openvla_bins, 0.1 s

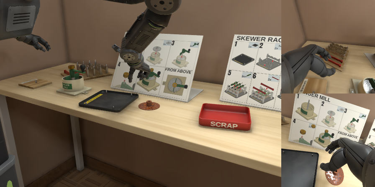R -21 -62 1099, -26 74 62, 71 -30 64, 41, tips 13 12 104, 20 65 105, 5 66 105, -8 33 55, -18 33 50. L -492 -231 1379, 68 71 15, -14 33 -93, 33, tips 13 -17 104, 20 -62 105, 6 -63 105, -8 -34 56, -18 -33 50. Base. Camera 417, -3 -94 -33

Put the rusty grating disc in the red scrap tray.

137 133 123 129 134 133 129 128 128 128 128 128 128 128 128 128 128 128 128 128 128 128 128 128 128 128 128 128 104 128 128 128 128 128 128 128 128 128 128 128 128 128 128 128 128 128 128
